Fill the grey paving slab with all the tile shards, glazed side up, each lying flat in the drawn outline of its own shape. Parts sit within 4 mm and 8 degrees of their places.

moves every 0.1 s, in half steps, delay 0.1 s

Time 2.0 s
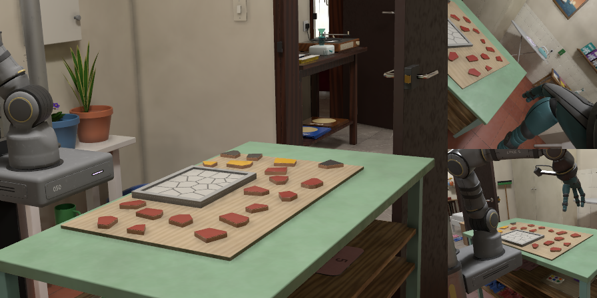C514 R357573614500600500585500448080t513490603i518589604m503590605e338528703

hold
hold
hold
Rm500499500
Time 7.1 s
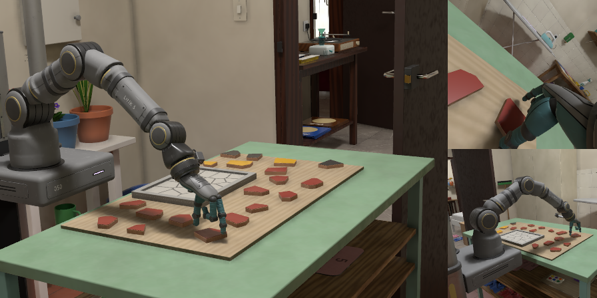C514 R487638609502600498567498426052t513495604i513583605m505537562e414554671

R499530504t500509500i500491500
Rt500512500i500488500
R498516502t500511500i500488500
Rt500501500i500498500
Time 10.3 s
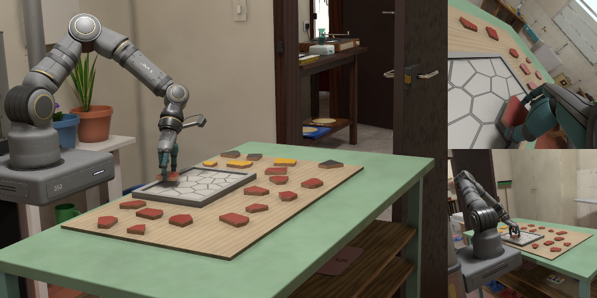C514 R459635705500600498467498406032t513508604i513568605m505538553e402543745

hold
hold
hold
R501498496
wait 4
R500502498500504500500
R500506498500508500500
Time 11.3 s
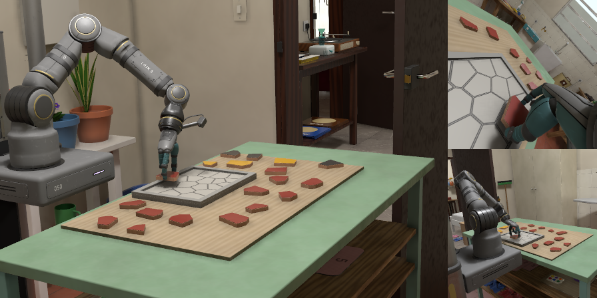C514 R459635705499600498467498406032t513508604i513568605m505538553e403543745

R500514498500508500500
R498522498
R498522498
R498518498
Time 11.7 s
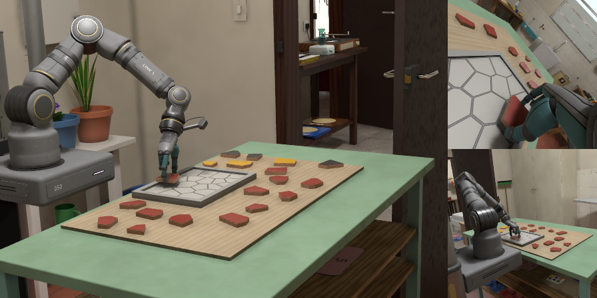C514 R459637705499600498464498407032t513508604i513568605m505538553e404544745

hold
hold
hold
hold
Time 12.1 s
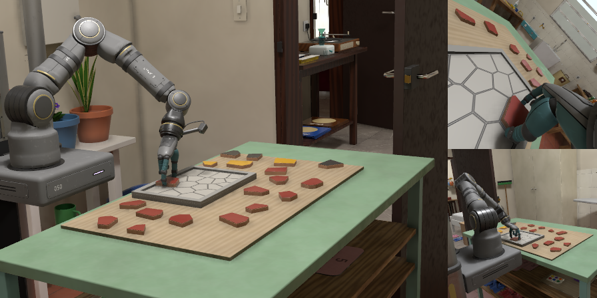C514 R458639705499600498464498407032t513508604i513568605m505538553e405545746

R500500500t500510499i500490499
Rt500503500i500497500
Rt500499500i500501500
R500496498t500499500
R500486498t500498500i500502500
R501472496t500498500i500502500
R509454486500490500500t500494500i500507500m500500501
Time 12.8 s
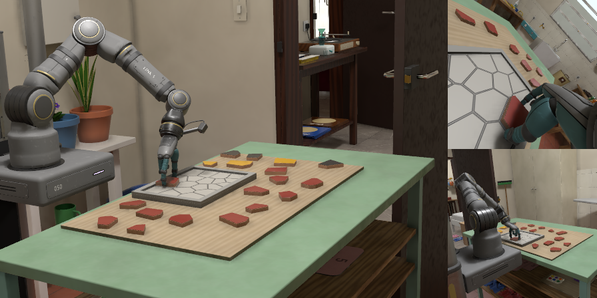C514 R458638705499600498464498407035t512506604i513571605m505538553e405545746

R522442469500474502500t500494500i500508500m500499505
R548446438501446504500i500506500m500498506
R574460406501418506500m500499506
R593478380500394508500m500500505
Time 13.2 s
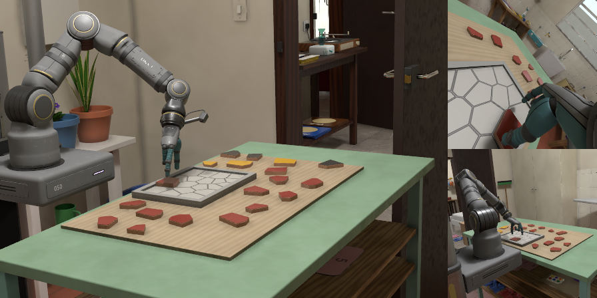C514 R463630700499600498479498402044t512500604i513578606m505536557e402541743

R604488365498378511500
R603494361496370509500m500500503
R599498362496368509500
R587500371495376507500m500500501
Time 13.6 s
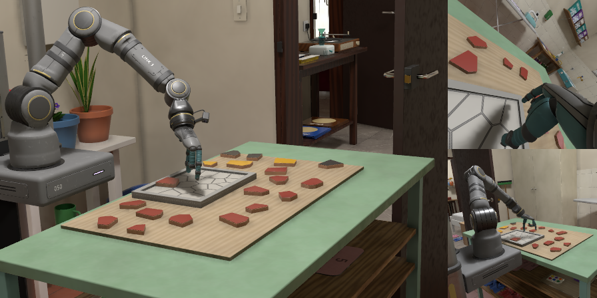C514 R478629680494600496540499408045t512500604i513578606m505536562e407538732

R575498382493384504500
R561496393492396502500
R551494405494406499500
R545494413494412499500e475518315
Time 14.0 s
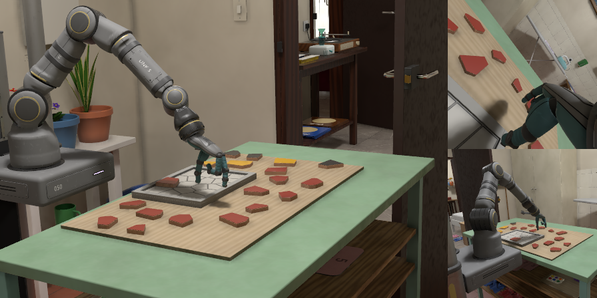C514 R489630662494599490585500448045t512500604i513578606m505536562e412535709

R541492415495414497500e462538314
R539492416495410497500e452564308
R540490410495406495500e446596307
R539500404494402493500
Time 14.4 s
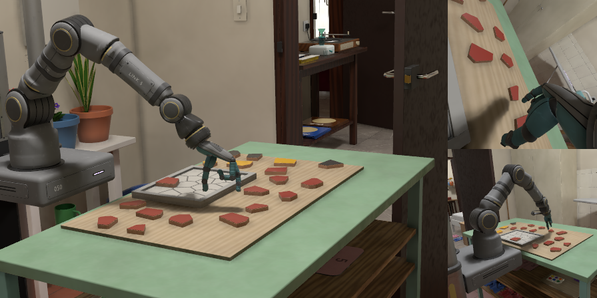C514 R495630650498599484600501492045t512500604i513578606m505536562e408540681

R535518398496402491500
R525540409496414491500
R515552427498434492500
R504548454499458496500
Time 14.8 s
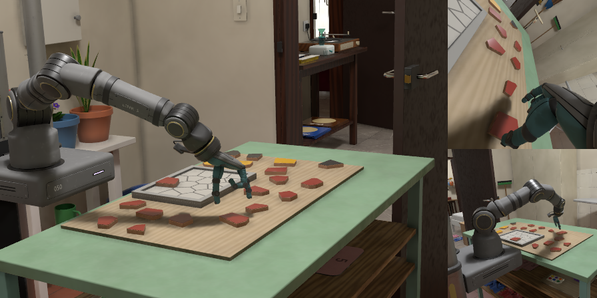C514 R501633636509598483591499541045t512500604i513578606m505536562e404561657

R501532475500476498500
hold
hold
hold
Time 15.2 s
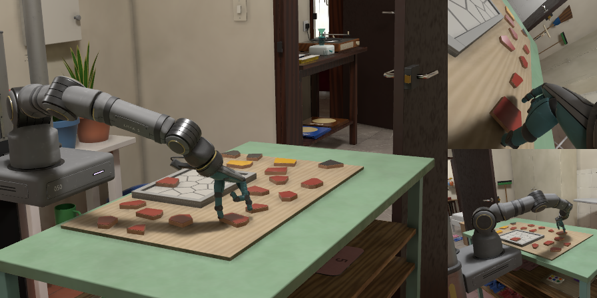C514 R502638632512598485584498554045t512500604i513578606m505536562e406574654

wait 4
R498500502
hold
hold
R500498500
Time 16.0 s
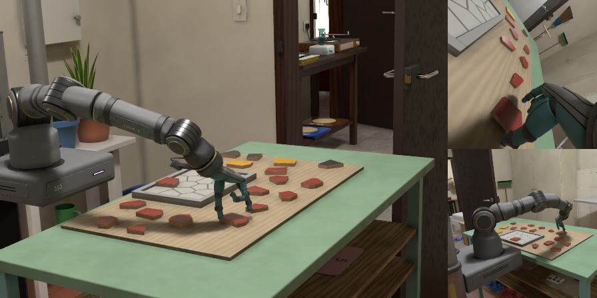C514 R502638632512598485584498554045t512500604i513578606m505536562e406574654

hold
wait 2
R500516502500502500500t500503500i500498500
R498530502t500509500i500492500
R498530502t500512500i500489500
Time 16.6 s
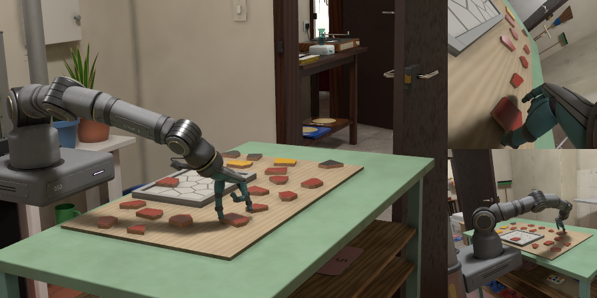C514 R502639632512598485584498553043t512501604i513577606m505536562e406574654

R500516500t500511500i500489500
R500504500t500505500i500494500
R500498500t500503500i500497500m500500499
Rt501508499i501492499m500500498
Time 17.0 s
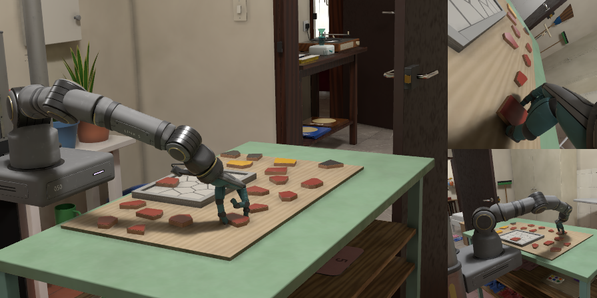C514 R502642632512598485585498553027t512511605i513566606m505536562e406575654

R500494500t501512498i501488498m500500497
R500486500i501489498
R498474502t500513498i501487498m500500497
R501456516498506500500
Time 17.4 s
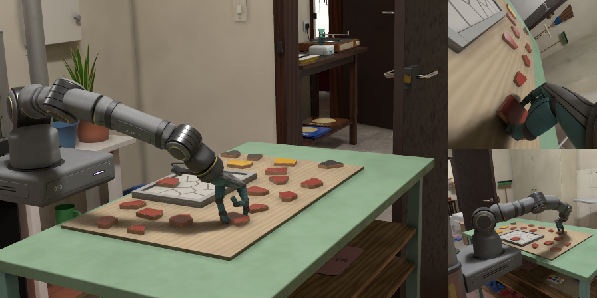C514 R502641633512598485585498553024t513514604i513565605m505536559e406575654

R506440536498514500500m500500497
R514432573500526500500
R520436610500540500500
R518456641500550500500t501513498m500500497
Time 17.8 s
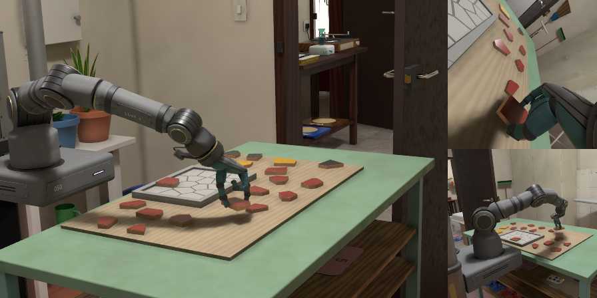C514 R503633639511598483589498546024t512513604i513564605m505536556e405567655

R514476659500556500500
R502490661500558500500
R491494657502558498500
R479494648502556498500m500501499
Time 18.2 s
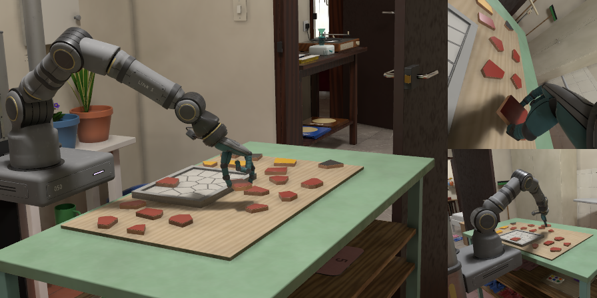C514 R505630663504598480598500519024t512513604i513564605m505536554e409547672

R471492639502552498500
R460490636502550498500
R452490637500548498500
R440490640500548498500e458490687
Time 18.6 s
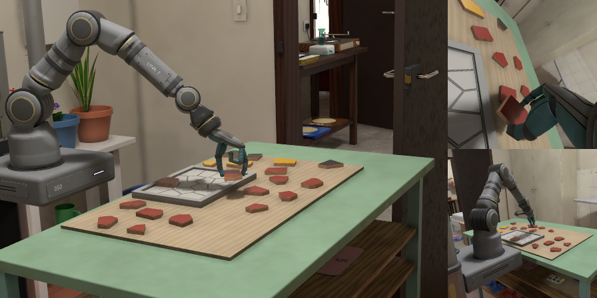C514 R500630685500598480600499492025t512513604i513564605m505537553e413537702

R433492643498548498500e443500672
R423492645498548498500
R417496645498548498500
R412504642498546500500
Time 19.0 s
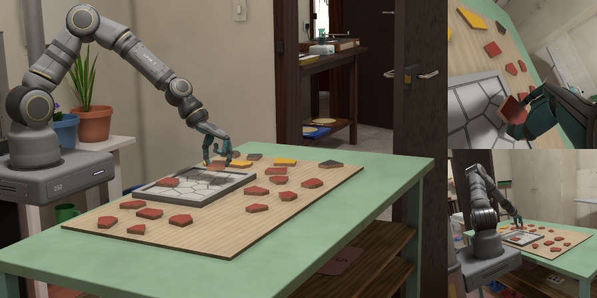C514 R490629707495598481595498468025t512513604i513564605m505537553e406535729

R414514633498544500500
R427528608498536500500
R445538577500526500500
R467534546
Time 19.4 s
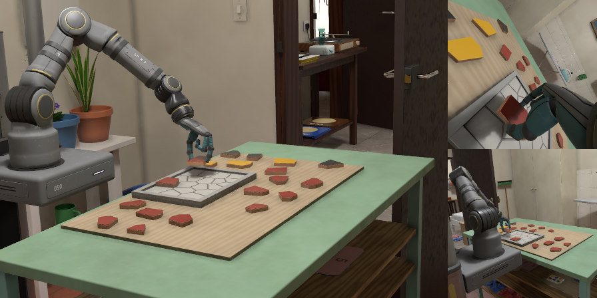C514 R478631727492598482585497448025t512513604i513564605m505537553e395538745

hold
R493510508
hold
hold
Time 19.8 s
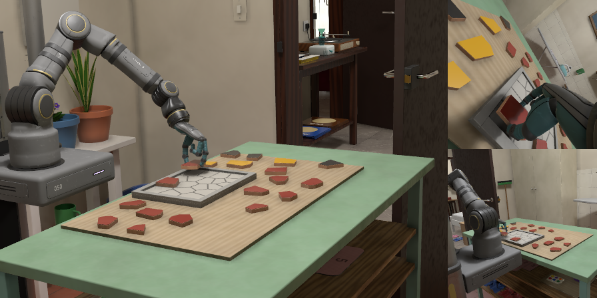C514 R475635732491598483583498444025t512513604i513564605m505537553e393541749

hold
R500498498500502500500
hold
R500500498500500500500
R497502497500498500500
R495506497500496500500
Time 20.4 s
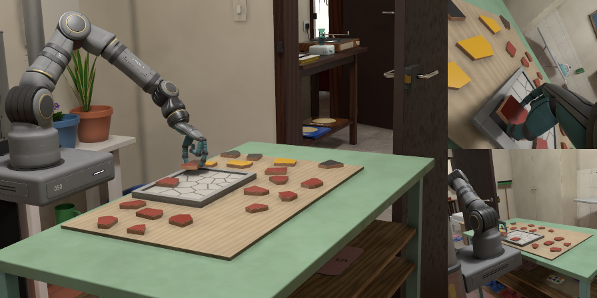C514 R474635732491598483582498443025t512513604i513564605m505537553e393541749

R497512497
R498516498
R500514500
R500510500
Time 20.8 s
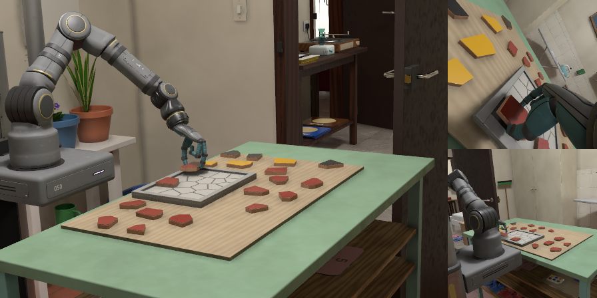C514 R474636732491598482583498445025t512513604i513564605m505537553e393541750

R500504500
hold
hold
R500500498t501510499i501490499
Rt500504500i500496500
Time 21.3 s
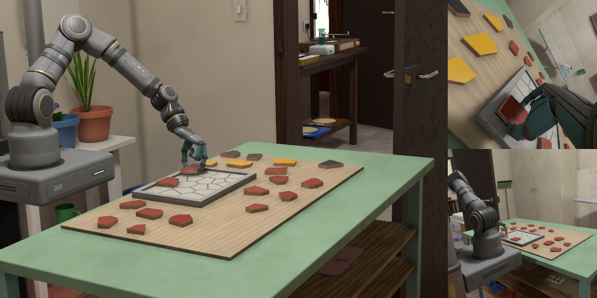C514 R474638732491598482583498445025t512513604i513564605m505537553e394542750

Rt500499500i500501500
R500496498i500501500
R500486498t500498500i500501500
R502474500t500497500i500502500
